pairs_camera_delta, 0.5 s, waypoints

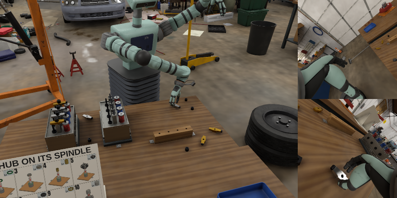R 168 28 1466, 1 84 54, -65 41 -64, 30, tips 13 18 104, 20 61 105, 5 61 105. L 408 -525 1389, 1 85 53, -57 -43 70, 81, tips 13 10 103, 18 -89 104, 3 -90 105. Base. Camera 834, -1 -85 -53

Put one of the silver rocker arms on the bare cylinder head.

R: position x=+0 y=+8 z=+5 rotation rx=-0.1 ry=-0.1 rz=-0.1 grip=-11 thumb thumb_x=+0 thumb_y=+6 thumb_z=+0 index index_x=+0 index_y=-6 index_z=+0 middle middle_x=+0 middle_y=-6 middle_z=+0 | L: position x=+0 y=+0 z=+0 rotation rx=+0.1 ry=+0.0 rz=+0.0 | base forward=+0 left=+0 turn_left=-0.1
